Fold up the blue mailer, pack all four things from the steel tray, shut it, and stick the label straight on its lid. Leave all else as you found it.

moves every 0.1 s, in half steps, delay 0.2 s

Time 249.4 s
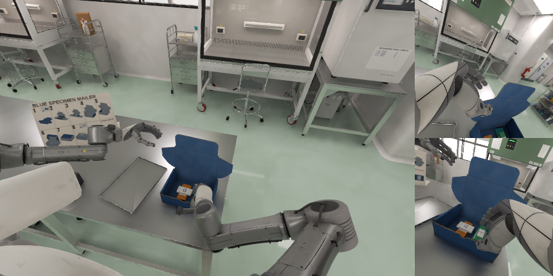C542 R490693365469590530525477594036t514525634i525577635m506577635r489578631e582628307 L445657421588544481477505403049t513482634i525417635m506416635r489416631e331619348

R480506505501504506500t500499500i500499500e484514512 L505486529484478490500
Rt500498500 L503490512493488495500
R499498498
hold
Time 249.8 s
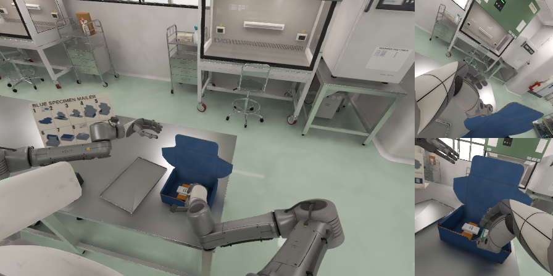C542 R485695367465589531529479593033t515527634i525575635m506576635r489577631e578632310 L446654428593534491493492401049t513482634i525417635m506416635r489416631e332625348

hold
hold
hold
L505498496
L506498495
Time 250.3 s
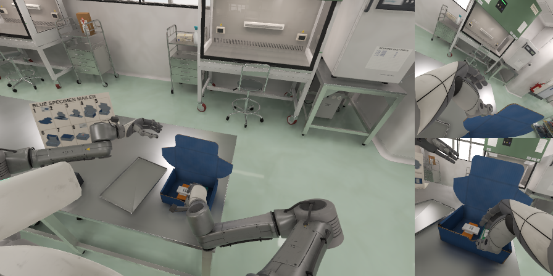C542 R485694367465589531529479593034t514526634i525576636m506576635r489577631e578632310 L446653428594534492494492401049t513482634i525417635m506416635r489416631e332627347

hold
hold
hold
Re504516489
Re508554465
